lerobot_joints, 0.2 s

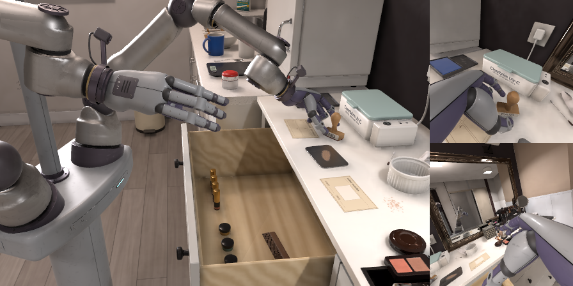R joints -17 -8 120 72 -11 -34, 476 -162 1157, 56 62 -55, 82 -49 29, 106, tips 16 -12 136, 28 115 137, 5 116 138, -18 116 134. L joints -1 37 80 99 -34 -37, 702 284 948, 65 -28 -70, -31 -95 9, 25, tips 16 -18 137, 25 -84 138, 5 -36 98, -11 -31 88. Camera 702 -756 1422, -27 84 -47, 95 31 0
{"right_j1.pos": -16.8, "right_j2.pos": -7.5, "right_j3.pos": 119.7, "right_j4.pos": 71.8, "right_j5.pos": -11.0, "right_j6.pos": -33.9, "right_grip.pos": 100, "right_thumb_x.pos": 16.4, "right_thumb_y.pos": -12.2, "right_thumb_z.pos": 135.7, "right_index_x.pos": 28.4, "right_index_y.pos": 114.7, "right_index_z.pos": 137.3, "right_middle_x.pos": 5.5, "right_middle_y.pos": 115.8, "right_middle_z.pos": 137.9, "right_ring_x.pos": -17.6, "right_ring_y.pos": 115.8, "right_ring_z.pos": 133.9, "left_j1.pos": -1.2, "left_j2.pos": 37.4, "left_j3.pos": 80.3, "left_j4.pos": 98.6, "left_j5.pos": -34.0, "left_j6.pos": -37.3, "left_grip.pos": 24, "left_thumb_x.pos": 16.4, "left_thumb_y.pos": -18.1, "left_thumb_z.pos": 137.1, "left_index_x.pos": 25.4, "left_index_y.pos": -83.8, "left_index_z.pos": 138.0, "left_middle_x.pos": 5.5, "left_middle_y.pos": -35.8, "left_middle_z.pos": 98.3, "left_ring_x.pos": -10.9, "left_ring_y.pos": -30.6, "left_ring_z.pos": 87.8}

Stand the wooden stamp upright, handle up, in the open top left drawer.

{"right_j1.pos": -16.8, "right_j2.pos": -7.5, "right_j3.pos": 119.7, "right_j4.pos": 71.7, "right_j5.pos": -10.9, "right_j6.pos": -33.9, "right_grip.pos": 100, "right_thumb_x.pos": 16.4, "right_thumb_y.pos": -12.1, "right_thumb_z.pos": 135.7, "right_index_x.pos": 28.4, "right_index_y.pos": 114.7, "right_index_z.pos": 137.3, "right_middle_x.pos": 5.5, "right_middle_y.pos": 115.7, "right_middle_z.pos": 137.9, "right_ring_x.pos": -17.6, "right_ring_y.pos": 115.8, "right_ring_z.pos": 133.9, "left_j1.pos": -1.4, "left_j2.pos": 39.5, "left_j3.pos": 78.5, "left_j4.pos": 97.7, "left_j5.pos": -34.1, "left_j6.pos": -36.3, "left_grip.pos": 24, "left_thumb_x.pos": 16.4, "left_thumb_y.pos": -17.9, "left_thumb_z.pos": 137.1, "left_index_x.pos": 25.5, "left_index_y.pos": -83.6, "left_index_z.pos": 138.0, "left_middle_x.pos": 5.5, "left_middle_y.pos": -35.9, "left_middle_z.pos": 98.0, "left_ring_x.pos": -10.9, "left_ring_y.pos": -30.5, "left_ring_z.pos": 87.4}
